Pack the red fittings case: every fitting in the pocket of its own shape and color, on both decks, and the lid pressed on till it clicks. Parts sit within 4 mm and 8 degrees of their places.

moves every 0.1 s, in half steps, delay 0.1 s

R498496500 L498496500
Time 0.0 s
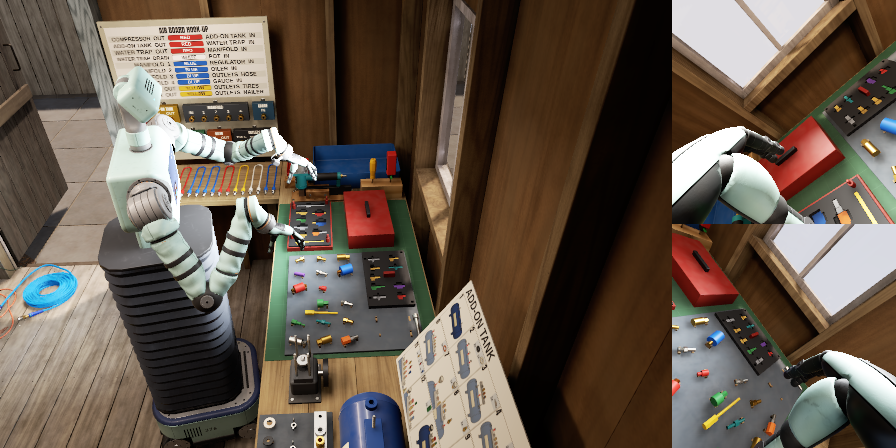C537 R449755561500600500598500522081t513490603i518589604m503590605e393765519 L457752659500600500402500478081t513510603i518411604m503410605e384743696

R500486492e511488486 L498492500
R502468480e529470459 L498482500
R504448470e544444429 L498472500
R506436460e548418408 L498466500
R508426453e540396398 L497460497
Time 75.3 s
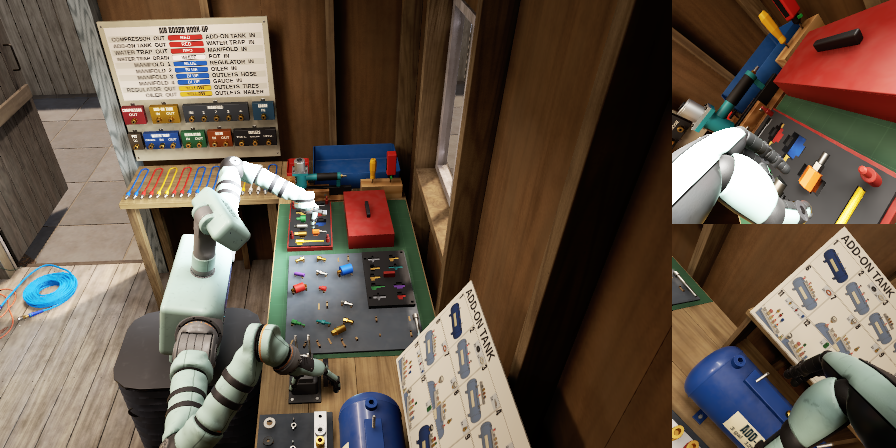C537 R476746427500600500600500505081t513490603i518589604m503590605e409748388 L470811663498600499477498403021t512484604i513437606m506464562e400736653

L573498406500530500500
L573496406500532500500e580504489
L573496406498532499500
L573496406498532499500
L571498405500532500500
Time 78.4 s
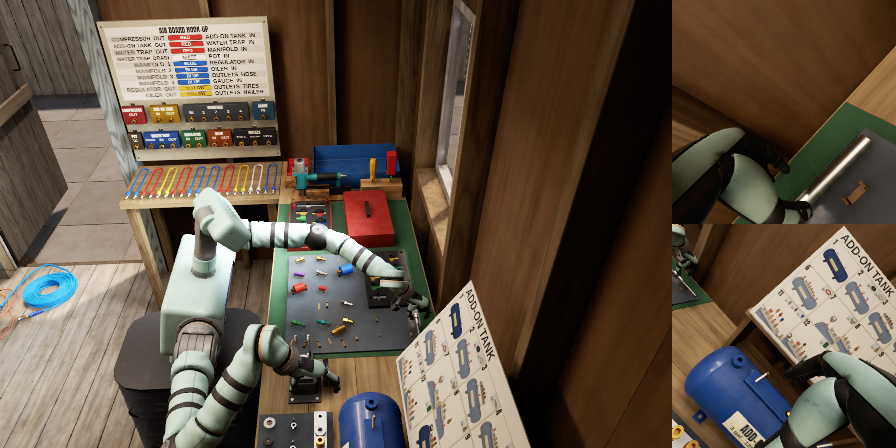C537 R476746426500600500600500505081t513490603i518589604m503590605e409748388 L558823549500600503400500496021t512484604i513437606m506464562e472762585

hold
hold
L498508496t500495500i500506500
L497522489
L497526489i500507499
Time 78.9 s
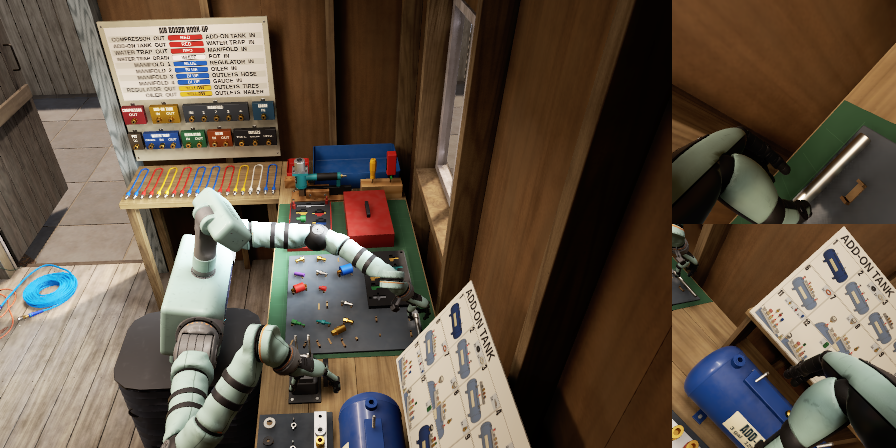C537 R476746426500600500600500505081t513490603i518589604m503590605e409749388 L558825548499600503400500496016t513481604i513441606m506464562e472763583

L497524493501500498500t500496500i500507499
L497518498t500497500i500506500
L496512502t500496500
L496504502500500500500t500496500i500504500
Lt500496500i501506500
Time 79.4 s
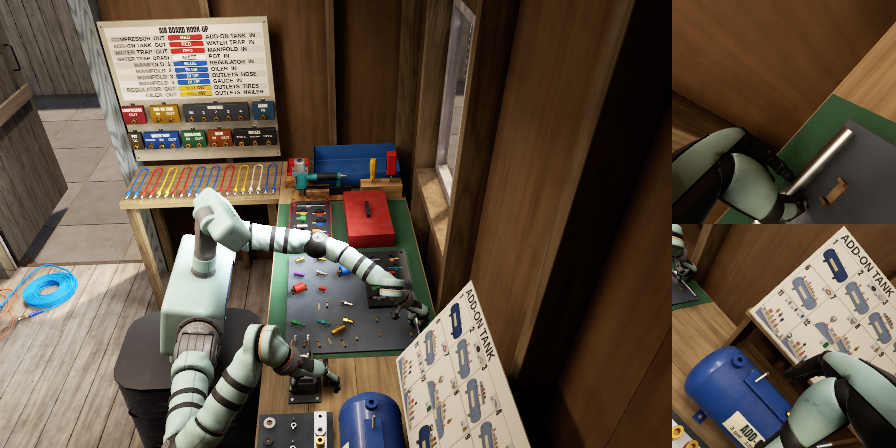C537 R476746426500600500600500505081t513490603i518589604m503590605e409748388 L558831547500600504400500496007t513476604i513449606m506464562e472767580

L494496501t500496500
Lt500496500i501505500
Lt500496499i500504498
Lt501490496i502511495m500500498
Lt502483494i503517492m500500497
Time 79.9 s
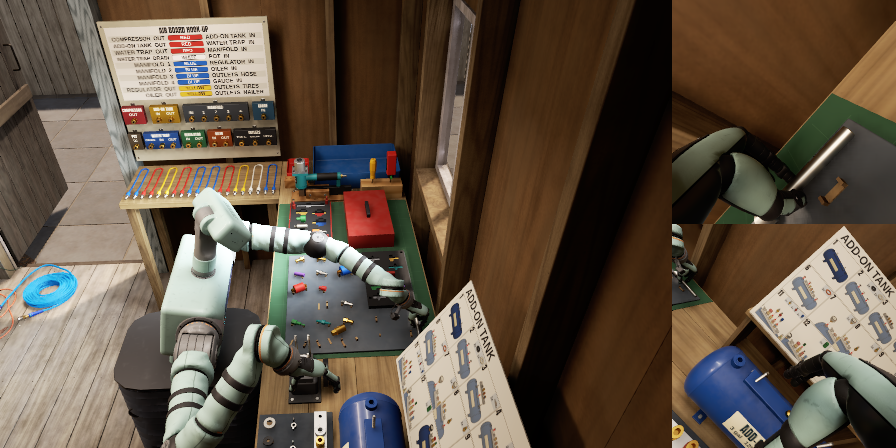C537 R476746426500600500600500505081t513490603i518589604m503590605e409748388 L558831547500600504400500495003t513474604i513453605m506464562e472767581

Lt502482493i503518492
Lm500500497
L496496502m500500497
L496484502
L493462503t504484494m500500497
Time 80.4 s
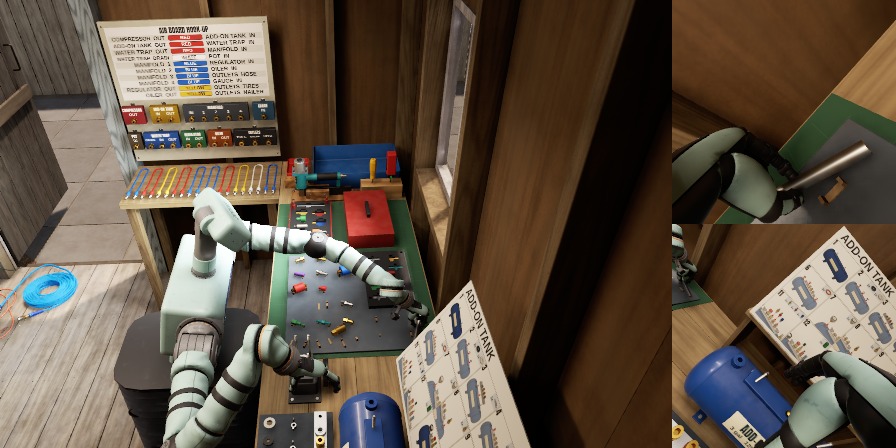C537 R476746426500600500600500505081t513490603i518589604m503590605e409749388 L558830547500600504400500495001t511471603i517453605m506463557e472766581

L483440513500496500500
L462428531500486500500
L436438550500478500500t506484494m500500498
L417464566499474502500
L408484572499472502500
